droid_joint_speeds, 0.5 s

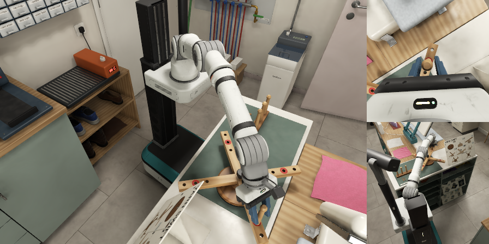R joints 36 62 44 9 51 -21, 749 -462 128, 40 -14 -91, -33 -94 0, 34. Torso joints 548. Base. Camera 783 -826 820, -47 52 -71, 76 65 -2

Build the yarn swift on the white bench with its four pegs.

[0.00, -0.10, 0.07, 0.00, 0.02, 0.00, 0.64, 0.000, 0.000, 0.000, 0.000]
